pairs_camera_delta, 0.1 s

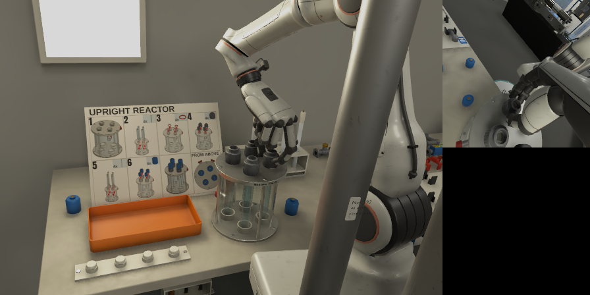R 133 17 970, -6 90 43, 72 34 -60, 32, tips 20 40 177, 34 94 178, 9 93 177, -14 58 81, -31 58 73. Base. Camera 642, 7 -90 -42

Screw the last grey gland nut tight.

position x=+2 y=+1 z=+2 rotation rx=-1.9 ry=+21.9 rz=+10.9 grip=-15 thumb thumb_x=+6 thumb_y=+32 thumb_z=-10 index index_x=-3 index_y=-14 index_z=-4 middle middle_x=+0 middle_y=-12 middle_z=-4 ring ring_x=+0 ring_y=+2 ring_z=-2 little little_x=+0 little_y=+1 little_z=-1 | base forward=+0 left=+0 turn_left=+0.0
